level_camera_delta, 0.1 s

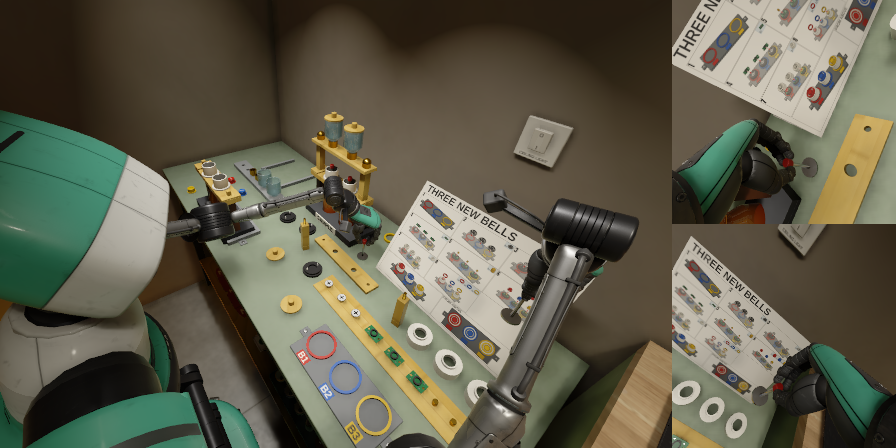R 344 387 325, 0 100 0, 76 0 65, 5, tips 15 35 124, 24 56 126, 6 54 126, -10 43 56, -22 42 51. L 116 612 691, -2 98 17, -99 0 -11, 7, tips 16 -34 124, 24 -56 125, 7 -54 125, -10 -40 65, -21 -39 58. Base. Camera 1443, 3 62 78, 100 -4 0

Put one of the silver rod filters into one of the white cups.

R500500500500500500495t501509498i498493497m500497499r500500500l500499501 L500499500500500500493t501489496i499505499m499505498r500500497l500500498 B500500500
